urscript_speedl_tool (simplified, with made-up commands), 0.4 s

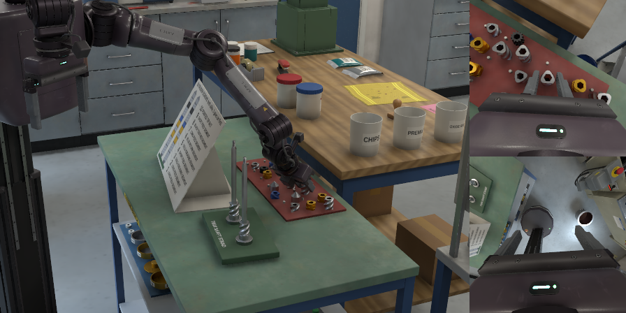R -342 455 1253, 0 100 0, -58 0 -82, 110. L 211 891 1823, 45 74 49, 74 0 -67, 34. Base. Camera 924, 0 40 92, 100 0 0

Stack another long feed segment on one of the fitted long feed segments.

right: speedl(in_tool([0.000, 0.000, 0.000, 0.00, 0.00, 0.00]), a=5)
right: rq_move(0)
left: speedl(in_tool([0.000, 0.000, 0.000, 0.01, 0.00, 0.01]), a=5)
left: rq_move(211)
set_base([0.000, 0.000, 0.000])
